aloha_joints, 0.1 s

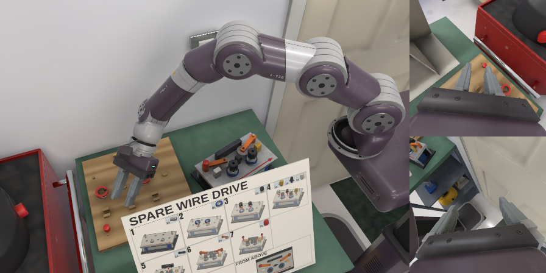R joints 52 -6 53 118 54 50 26, 271 -234 189, 32 59 -74, 82 -56 -9, 94. L joints 63 57 10 77 -76 43 -52, 176 744 127, -46 56 -69, 78 62 -1, 31. Torso joints 823. Base. Camera -293 706 884, 59 -23 -77, -36 -93 0
[1.101, 1.002, 0.174, 1.342, -1.334, 0.751, -0.913, 0.33, 0.908, -0.109, 0.929, 2.063, 0.943, 0.866, 0.447, 1.00, 0.823, 0.000, 0.000, 0.000]

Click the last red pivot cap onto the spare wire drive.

[1.153, 1.214, 0.070, 1.097, -1.220, 0.772, -1.098, 0.33, 0.907, -0.109, 0.929, 2.063, 0.943, 0.864, 0.448, 1.00, 0.823, 0.000, 0.000, 0.000]
